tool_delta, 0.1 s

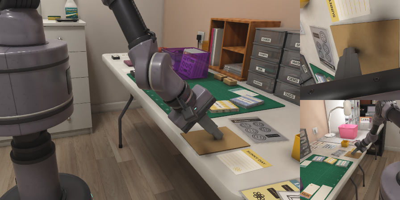R 186 315 568, 67 70 24, -66 71 -25, 0. Camera 1075, 1 37 93, 100 -2 0

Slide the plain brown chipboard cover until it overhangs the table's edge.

R499520483499500500501
